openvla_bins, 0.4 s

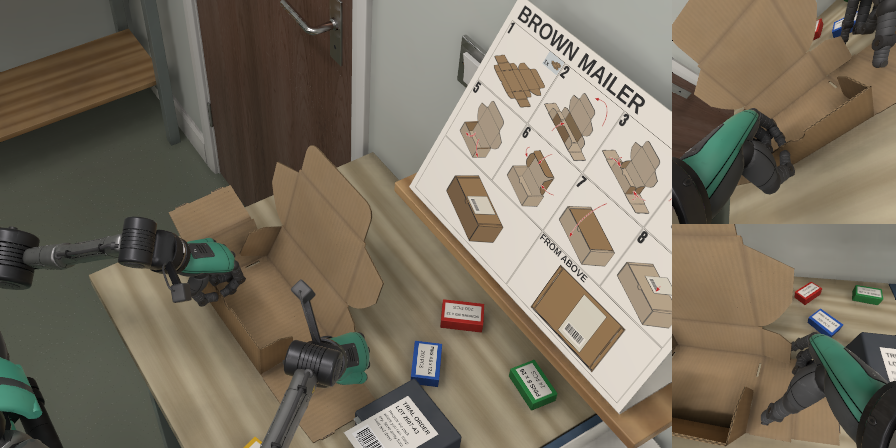R -19 206 1472, -40 24 89, 89 -13 44, 73, tips 15 -12 123, 14 108 123, 6 44 74, -10 40 66, -22 39 60. L -192 122 1553, 3 66 75, -85 41 -33, 0, tips 18 -35 105, 20 -49 106, 7 -45 62, -10 -42 56, -22 -42 51. Base. Camera 2083, -1 -67 -74

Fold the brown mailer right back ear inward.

90 120 120 141 108 117 189 128 128 128 129 126 128 128 128 128 128 128 128 128 128 128 128 128 128 128 128 128 0 128 128 128 128 128 128 128 128 128 128 128 128 128 128 128 128 128 128
